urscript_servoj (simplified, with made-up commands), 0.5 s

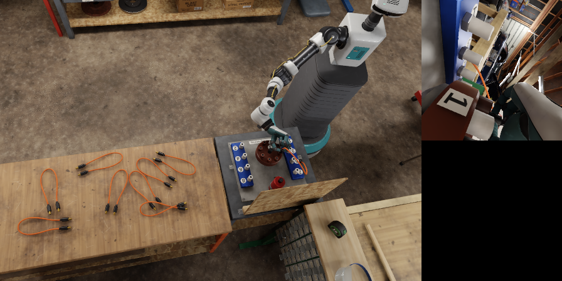R joints 46 43 63 105 -66 -143, 676 -425 986, 97 8 -22, -7 99 8, 1, tips 15 37 105, 18 62 107, 6 45 63, -10 43 56, -22 42 51. Torso joints 290. Base. Camera 1358 -888 2387, -45 6 -89, -5 99 10
servoj([0.7956, 0.7501, 1.0985, 1.8314, -1.1539, -2.5021])
rq_move(252)
set_thumb([0.015, 0.037, 0.105])
set_index([0.018, 0.062, 0.107])
set_middle([0.006, 0.045, 0.063])
set_ring([-0.010, 0.043, 0.056])
set_little([-0.022, 0.042, 0.051])
set_torso([0.290])
set_base([0.000, 0.000, 0.0000])

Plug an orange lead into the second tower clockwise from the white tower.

servoj([0.8031, 0.7384, 1.0478, 1.8227, -1.1727, -2.5297])
rq_move(255)
set_thumb([0.021, 0.059, 0.093])
set_index([0.027, 0.028, 0.076])
set_middle([0.006, 0.045, 0.062])
set_base([0.000, 0.000, -0.0001])
